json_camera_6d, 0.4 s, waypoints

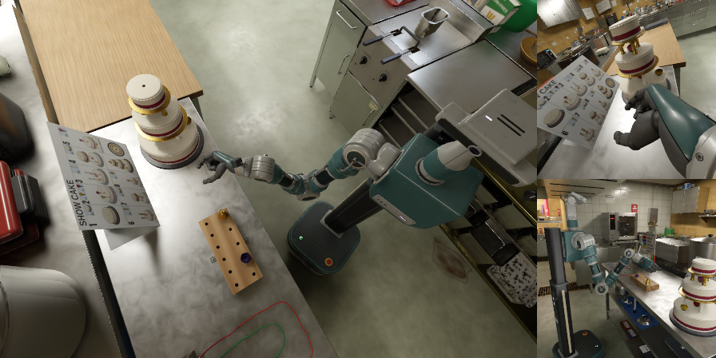R -225 -20 847, -80 52 30, -43 -84 32, 29, tips 15 16 124, 15 77 125, 6 43 75, -10 40 67, -22 39 60. Base. Camera 1822, 8 -40 -91
{"arm": {"position": [-0.225, -0.020, 0.847], "rotation": [-0.420, -0.125, -0.899, -0.433, -0.843, 0.320], "gripper": 0.029, "thumb": [0.015, 0.016, 0.124], "index": [0.015, 0.077, 0.125], "middle": [0.006, 0.043, 0.075], "ring": [-0.010, 0.040, 0.067], "little": [-0.022, 0.039, 0.060]}, "base": [0.000, 0.000, 0.000]}

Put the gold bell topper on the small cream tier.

{"arm": {"position": [-0.168, 0.112, 0.903], "rotation": [-0.424, -0.111, -0.899, -0.464, -0.825, 0.321], "gripper": 0.029, "thumb": [0.015, 0.016, 0.124], "index": [0.015, 0.077, 0.125], "middle": [0.006, 0.044, 0.075], "ring": [-0.010, 0.040, 0.067], "little": [-0.021, 0.039, 0.060]}, "base": [0.000, 0.000, 0.000]}
